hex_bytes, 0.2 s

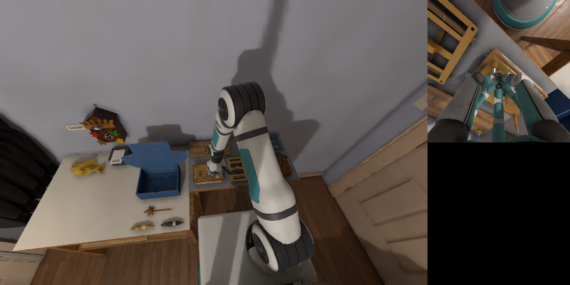R 15 888 470, 0 100 0, -99 0 12, 6, tips 0 -11 145, 10 -4 145, 7 8 145, -6 9 145, -11 -4 145. Base. Camera 1829, 0 78 62, 100 0 0

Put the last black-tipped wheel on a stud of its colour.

800800800800800800F5880076285A8FF7D78A48988B688F76A8B988E7017C889B800800800
